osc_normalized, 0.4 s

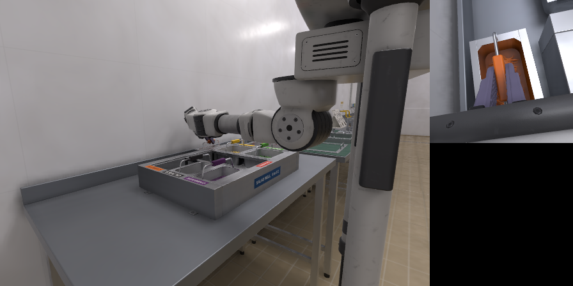R 817 -529 101, -9 -67 -74, -99 13 0, 14. Base. Camera 151 528 312, 51 -84 -17, -86 -52 -2

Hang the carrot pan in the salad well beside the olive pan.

[-0.005, 0.008, 0.125, 0.000, 0.000, 0.000, 1.00, 0.000, 0.000, 0.000]
